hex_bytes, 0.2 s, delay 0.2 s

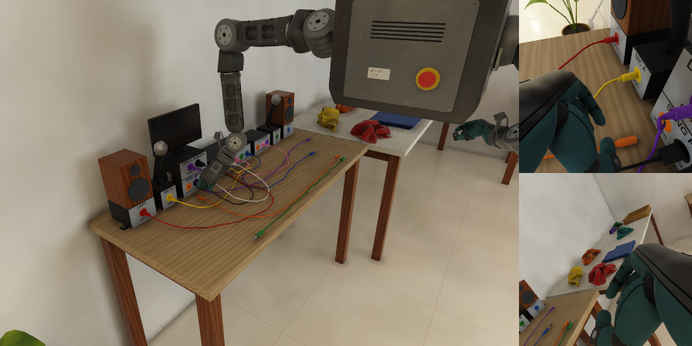R 637 418 1079, -68 44 59, 59 -15 80, 9, tips 18 30 106, 18 64 108, 7 43 75, -10 40 66. L -212 653 1161, -28 86 42, 56 -21 80, 9, tips 18 -30 107, 18 -64 108, 6 -44 74, -10 -40 66. Base. Camera 726, 0 46 89, 100 1 0

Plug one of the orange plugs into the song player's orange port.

800800800800800800E7E8008008008008008008008008008008008007887D48DA8B87F589DE7B800800800800800800800800800800800800800800800
